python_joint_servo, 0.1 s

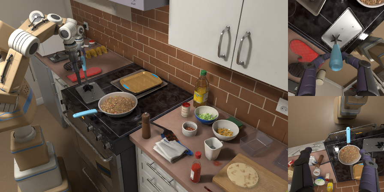R joints 153 7 -126 81 -84 64 56, 365 -186 1324, 0 0 -100, 0 100 0, 126, tips 0 -74 146, 0 74 147. L joints 131 16 -148 73 -59 48 -163, 481 311 1162, 1 1 -100, -56 -83 -1, 24, tips 0 21 145, 0 -20 146. Torso joints 611. Base. Camera 241 -1374 1946, 32 77 -56, 91 -41 -3
right.servo_j([2.663, 0.131, -2.205, 1.416, -1.469, 1.109, 0.970])
right.gripper.move(0.126)
right.move_thumb(0.000, -0.074, 0.146)
right.move_index(0.000, 0.074, 0.147)
left.servo_j([2.284, 0.280, -2.575, 1.280, -1.021, 0.846, -2.845])
left.gripper.move(0.024)
left.move_thumb(0.000, 0.021, 0.145)
left.move_index(0.000, -0.020, 0.146)
torso.move(0.611)
base.move(0.000, 0.000, 0.000)

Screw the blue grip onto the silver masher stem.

right.servo_j([2.663, 0.129, -2.207, 1.414, -1.469, 1.110, 0.968])
left.servo_j([2.279, 0.281, -2.575, 1.282, -1.015, 0.841, -2.901])
left.gripper.move(0.009)
left.move_thumb(0.000, 0.009, 0.141)
left.move_index(0.000, -0.002, 0.140)
